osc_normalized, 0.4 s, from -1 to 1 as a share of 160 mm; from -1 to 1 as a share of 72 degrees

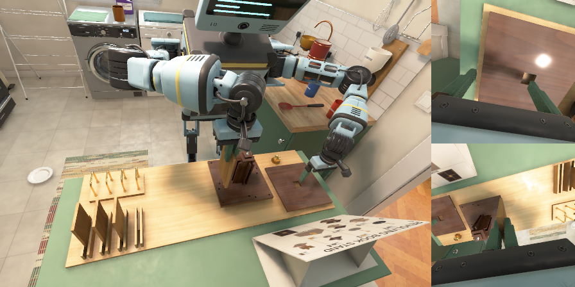R 532 -116 323, 0 0 -100, -1 -100 0, 7. L 497 328 73, 0 0 -100, -1 -100 0, 104. Base. Camera 880 -309 749, -66 27 -70, 25 96 13

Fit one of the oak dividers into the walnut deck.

[-0.057, 0.576, 0.117, 0.000, 0.000, 0.000, 1.00, 0.000, 0.000, 0.000, 0.000, 0.000, 0.000, -0.89, 0.000, 0.000, 0.000]
